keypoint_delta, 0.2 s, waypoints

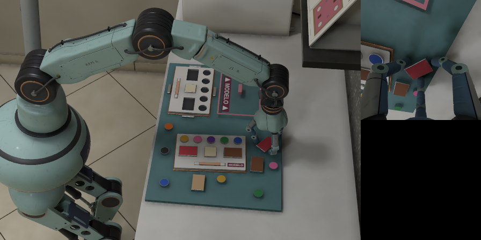R 222 1380 1122, 1 100 0, 95 -1 -31, 51, tips 0 -34 147, 29 17 147, -29 17 147. Base. Camera 1408, -2 75 66, 100 3 0

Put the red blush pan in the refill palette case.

R500500500509500497490500503t500505500i495497500m505497500
